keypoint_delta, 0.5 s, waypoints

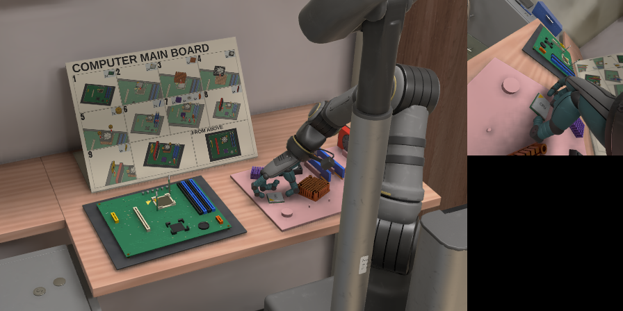R 105 953 1371, 0 100 0, -99 0 -13, 31, tips 12 10 91, 13 69 91, 5 37 63. Base. Camera 1831, 1 52 85, 100 -1 0

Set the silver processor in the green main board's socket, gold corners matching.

R500503500496499499505499500t501502500i500499501m500500500 B500500500
